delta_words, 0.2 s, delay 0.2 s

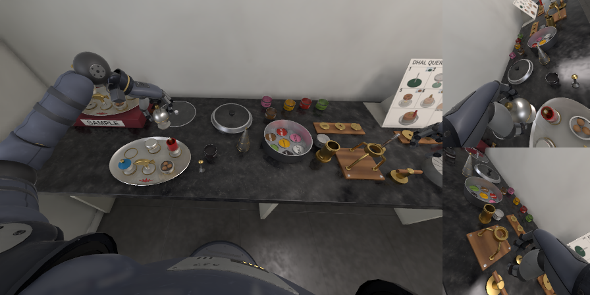R 651 430 305, 0 100 0, -45 0 89, 26, tips 15 26 125, 24 68 125, 6 67 126, -10 40 66, -21 39 59. L -221 405 442, 0 100 1, -82 1 -58, 48, tips 15 -15 124, 24 -79 125, 6 -78 125, -10 -42 56, -22 -42 51. Base. Head 8 54. Camera 603, 0 81 59, 100 0 0

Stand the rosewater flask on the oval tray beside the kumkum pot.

R right 0 tipaway 0t500499500m500500500r500500500l500500500 L left 99 down 7 near 17 cw 1 close 15t501489499i499506499m500506498r500500500l500500500 B500500500
